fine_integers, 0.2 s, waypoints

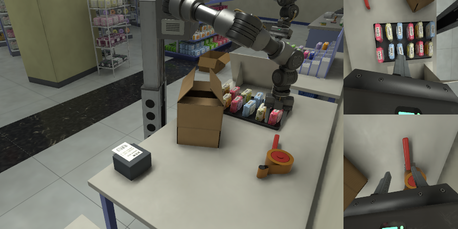R 564 -399 938, 1 0 -100, 99 -16 1, 55. L 579 57 1142, -24 -29 -93, -77 64 0, 0. Base. Camera 321 -1402 1494, -19 85 -49, 97 22 0
56441,-39917,93773,23848,20323,65,5515,57875,5681,114235,11839,-25166,2343,0,0,0,0

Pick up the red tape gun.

57690,-43837,89966,24463,19660,-47,5515,57883,5695,114238,11818,-25168,2305,0,14,0,5
